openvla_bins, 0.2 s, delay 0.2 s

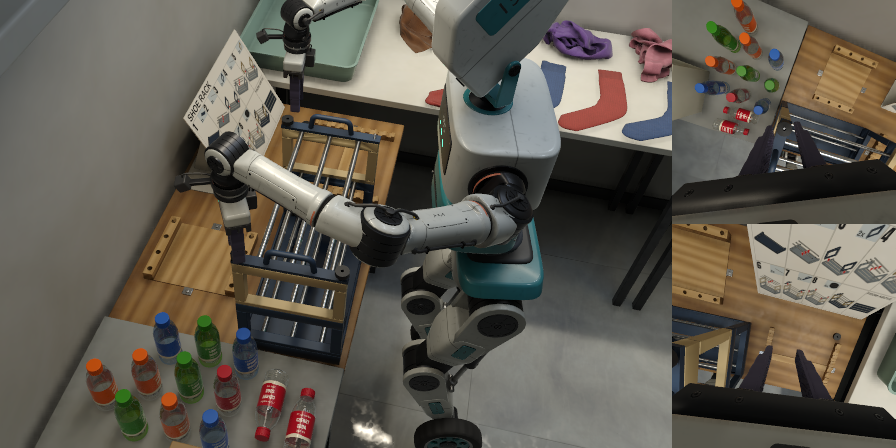R -103 -323 1854, -4 67 74, 12 -74 67, 42. L -199 49 1414, -4 66 75, -27 -73 63, 38. Base. Camera 2174, 4 -66 -75

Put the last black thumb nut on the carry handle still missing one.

130 125 166 128 119 119 85 128 127 127 131 77 70 75 128 128 128
